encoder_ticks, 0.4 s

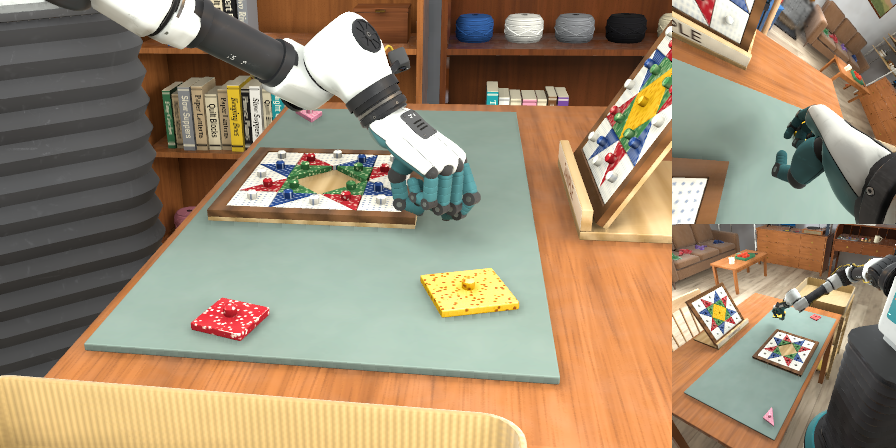R joints -30 67 93 21 -51 91, 319 -631 52, 0 0 -100, 49 -87 0, 10, tips 17 29 106, 18 65 108, 6 43 74, -10 40 66, -21 39 60. Torso joints 361. Base. Camera -206 -1314 414, 46 80 -39, 86 -51 -3
1704,2815,3105,2290,1472,3078,10,17,29,106,18,65,108,6,43,74,-10,40,66,-21,39,60,361,0,0,2048

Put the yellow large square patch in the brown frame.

1849,2767,2901,2356,1437,3014,11,17,28,106,18,65,108,6,43,74,-10,41,66,-22,39,60,361,0,0,2048
